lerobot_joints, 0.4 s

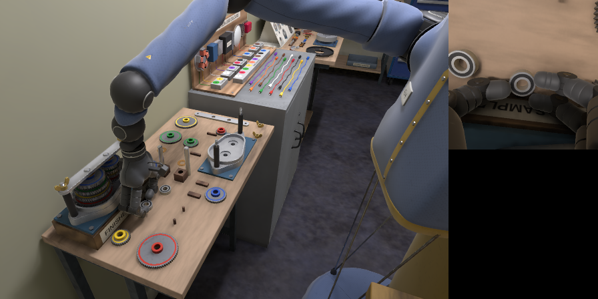R joints 104 1 -116 81 -67 17 87, 808 148 11, 0 0 -100, 12 99 0, 24, tips 0 -27 159, 15 22 160, -15 18 160. Torso joints 645. Base. Camera 468 725 656, 15 -80 -58, -98 -19 0
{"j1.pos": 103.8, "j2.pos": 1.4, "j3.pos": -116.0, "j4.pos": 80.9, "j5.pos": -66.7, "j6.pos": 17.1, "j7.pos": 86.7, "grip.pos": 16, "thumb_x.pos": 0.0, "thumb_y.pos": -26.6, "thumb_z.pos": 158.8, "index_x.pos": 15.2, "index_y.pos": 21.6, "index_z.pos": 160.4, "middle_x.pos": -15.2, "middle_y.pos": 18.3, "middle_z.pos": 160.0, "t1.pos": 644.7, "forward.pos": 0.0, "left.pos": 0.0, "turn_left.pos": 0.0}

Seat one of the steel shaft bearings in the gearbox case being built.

{"j1.pos": 105.0, "j2.pos": 1.7, "j3.pos": -115.2, "j4.pos": 81.3, "j5.pos": -67.8, "j6.pos": 17.9, "j7.pos": 86.7, "grip.pos": 6, "thumb_x.pos": 0.0, "thumb_y.pos": -20.1, "thumb_z.pos": 155.9, "index_x.pos": 15.2, "index_y.pos": 15.9, "index_z.pos": 157.7, "middle_x.pos": -15.2, "middle_y.pos": 15.7, "middle_z.pos": 157.9, "t1.pos": 644.8, "forward.pos": 0.0, "left.pos": 0.0, "turn_left.pos": 0.0}
